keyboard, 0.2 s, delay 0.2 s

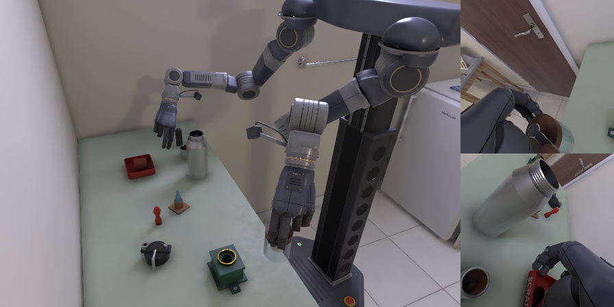R -234 630 1066, -26 96 -5, 13 -1 -99, 56, tips 15 11 124, 24 82 125, 6 83 125, -10 41 66, -21 40 59. L 108 492 477, 0 100 0, 29 0 96, 48, tips 17 -15 124, 24 -79 125, 6 -77 126, -10 -43 56, -22 -42 51. Base. Camera 1575, 1 54 84, 100 -1 0

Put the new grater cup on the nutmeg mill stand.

R> d22 r3 w11 i1 e1 l5 L> x15
